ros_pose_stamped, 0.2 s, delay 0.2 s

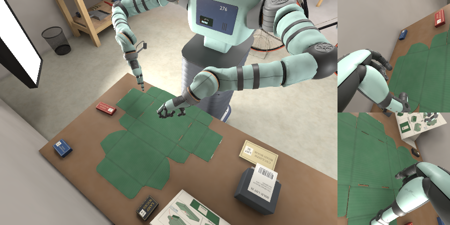R 446 -187 131, 0 0 -100, 62 78 0, 61, tips 13 -11 103, 13 89 104, 5 37 63. L 567 79 200, 14 -7 -99, -73 66 -16, 34, tips 13 -8 94, 13 -71 94, 5 -37 62. Base. Camera 850 299 761, -44 -35 -83, -57 82 -5
right_pose: {position: {x: 0.4463, y: -0.1874, z: 0.1314}, orientation: {x: -0.329, y: -0.944, z: 0.001, w: 0.001}}
right_gripper: {position: 0.0609}
right_thumb: {thumb_x: 0.0127, thumb_y: -0.0106, thumb_z: 0.1032}
right_index: {index_x: 0.0132, index_y: 0.0888, index_z: 0.1039}
right_middle: {middle_x: 0.0047, middle_y: 0.0369, middle_z: 0.0629}
left_pose: {position: {x: 0.5666, y: 0.0793, z: 0.2003}, orientation: {x: -0.405, y: 0.911, z: -0.062, w: 0.052}}
left_gripper: {position: 0.0336}
left_thumb: {thumb_x: 0.0131, thumb_y: -0.0076, thumb_z: 0.0945}
left_index: {index_x: 0.0132, index_y: -0.0707, index_z: 0.0943}
left_middle: {middle_x: 0.0047, middle_y: -0.0369, middle_z: 0.0620}
base: {forward: 0.0000, left: 0.0000, turn_left: 0.000}

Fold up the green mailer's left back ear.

right_pose: {position: {x: 0.4828, y: -0.1026, z: 0.0985}, orientation: {x: -0.134, y: -0.991, z: -0.004, w: 0.001}}
right_gripper: {position: 0.0607}
right_thumb: {thumb_x: 0.0126, thumb_y: -0.0103, thumb_z: 0.1033}
right_index: {index_x: 0.0138, index_y: 0.0890, index_z: 0.1043}
right_middle: {middle_x: 0.0047, middle_y: 0.0370, middle_z: 0.0629}
left_pose: {position: {x: 0.5919, y: 0.1332, z: 0.1210}, orientation: {x: -0.248, y: 0.962, z: -0.085, w: 0.074}}
left_gripper: {position: 0.0321}
left_thumb: {thumb_x: 0.0132, thumb_y: -0.0088, thumb_z: 0.0912}
left_index: {index_x: 0.0132, index_y: -0.0697, index_z: 0.0910}
left_middle: {middle_x: 0.0047, middle_y: -0.0369, middle_z: 0.0619}
base: {forward: 0.0000, left: -0.0001, turn_left: 0.000}
